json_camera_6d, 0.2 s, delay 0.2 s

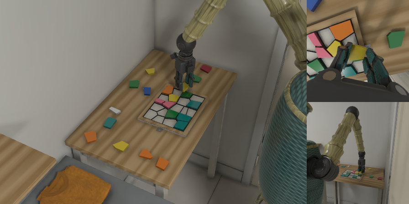R 146 -88 1775, 1 75 67, 88 -33 35, 42. Base. Camera 1173, -1 -75 -66
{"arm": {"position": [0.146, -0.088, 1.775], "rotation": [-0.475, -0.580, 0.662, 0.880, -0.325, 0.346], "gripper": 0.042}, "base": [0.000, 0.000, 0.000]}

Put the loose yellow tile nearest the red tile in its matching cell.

{"arm": {"position": [0.064, -0.058, 1.755], "rotation": [-0.835, -0.358, 0.418, 0.550, -0.556, 0.623], "gripper": 0.041}, "base": [0.000, 0.000, 0.000]}
